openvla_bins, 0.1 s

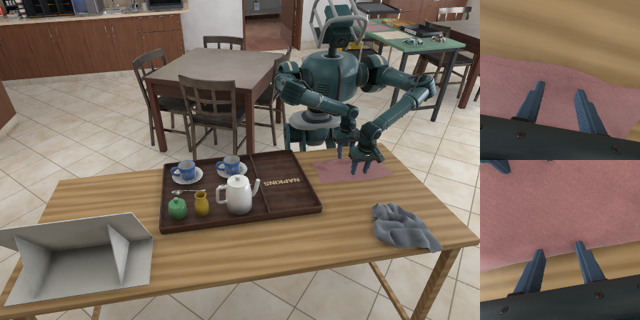R 484 -22 1480, 7 89 46, -99 12 -8, 43. L 512 47 1384, 2 76 65, -99 11 -10, 43. Base. Camera 863, -4 -83 -56

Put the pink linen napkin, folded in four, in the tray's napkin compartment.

129 128 128 128 128 128 100 127 128 128 128 128 128 99 128 128 128
